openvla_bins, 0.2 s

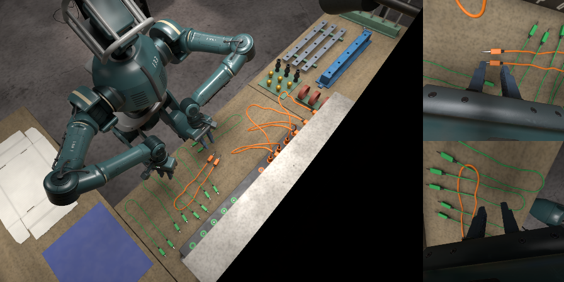R -185 140 1099, 7 59 81, -96 -19 22, 27. L -12 11 1156, 34 66 67, -69 66 -30, 27. Base. Camera 1134, -9 -50 -86

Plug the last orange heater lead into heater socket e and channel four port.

128 128 128 128 128 128 64 128 128 128 128 128 128 64 129 121 129
